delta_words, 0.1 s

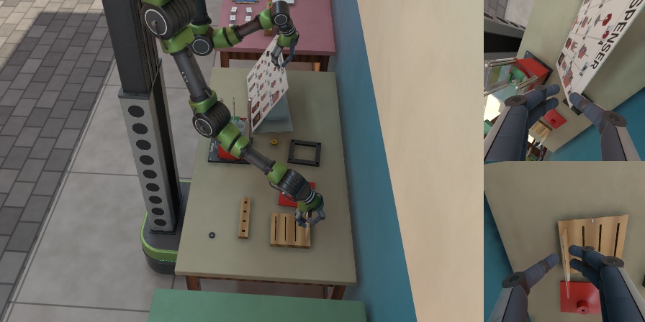R 246 1435 1009, 4 100 0, -100 4 7, 14, tips 0 -16 145, 12 15 146, -12 15 146. L 165 1200 1660, -21 97 -15, 88 26 40, 14, tips 0 16 145, 12 -15 146, -12 -15 146. Base. Camera 1538, 0 74 68, 100 0 0

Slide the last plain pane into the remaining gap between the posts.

R right 0 close 8t500504500i500496500m500496500 L right 0 close 1t500501500i500500500m500501500 B500500500
